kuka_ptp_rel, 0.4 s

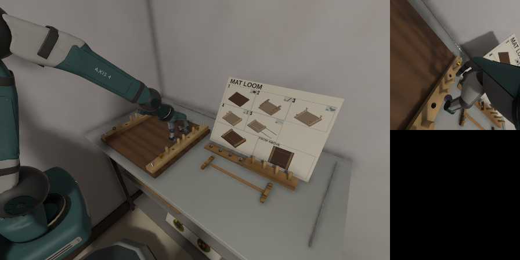R joints 0 11 124 8 -11, 552 8 81, 1 -11 -99, 99 15 0, 38, tips 15 10 114, 15 84 115, 7 43 74. Torso joints 486. Base. Camera 194 -486 526, 55 61 -57, 73 -69 -4

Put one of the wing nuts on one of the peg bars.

PTP_REL {A1 -0.03, A2 -0.58, A3 -0.31, A4 0.88, A5 0.02}
GRIP(38.1)
SET_thumb({thumb_x 0.5, thumb_y -1.0, thumb_z 1.5})
SET_index({index_x 0.0, index_y 1.1, index_z 1.5})
